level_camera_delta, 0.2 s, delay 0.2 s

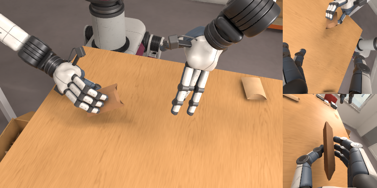R -112 548 487, 81 35 -48, -25 -53 -81, 20, tips 0 -20 145, 23 17 147, 0 18 146, -23 17 146. L 70 432 473, -51 83 22, -16 -34 93, 126, tips 0 76 145, 23 -103 129, 0 -74 146, -23 -102 129. Camera 643, 0 73 68, 100 0 0

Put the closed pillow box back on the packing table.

R500515493504478528485t500507498i500497499m500495498r500497499 L500500500500500500500t500500500i500500500m500500500r500500500
